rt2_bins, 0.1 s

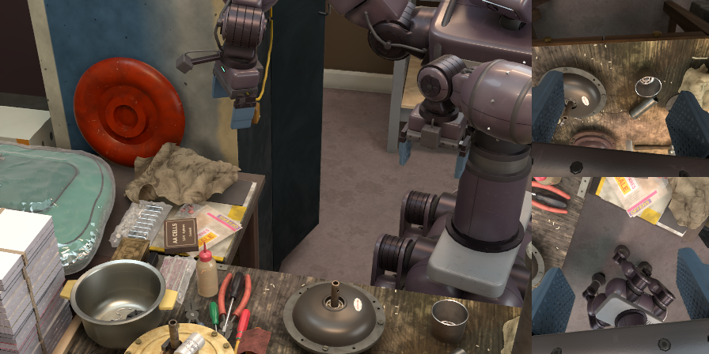R 541 -436 350, 1 -19 -98, -64 -75 14, 94. L 456 -57 280, 0 0 -100, 0 100 0, 94. Camera 1664 220 1072, -73 -38 -56, -45 89 -1

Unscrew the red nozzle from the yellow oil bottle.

0 135 129 124 129 127 120 0 128 128 128 128 128 128 0
